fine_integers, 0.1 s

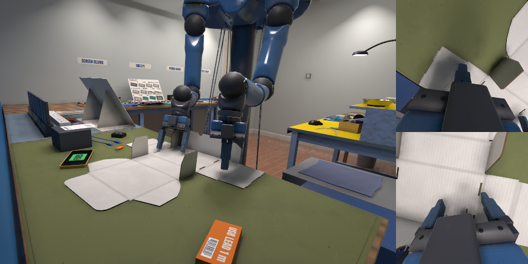R 520 -60 20, 46 8 -88, 16 -99 0, 88. L 632 199 45, 19 4 -98, 24 -97 1, 0. Base. Camera 1169 379 272, -87 -44 -23, -46 89 4
52031,-5989,2008,-30001,-2484,-7465,8823,63152,19860,4540,-30863,-3804,-3052,0,0,0,0

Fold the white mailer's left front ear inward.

52137,-6028,1977,-30002,-2483,-7459,8822,62802,19483,4204,-31023,-2865,-3061,0,-27,3,-2
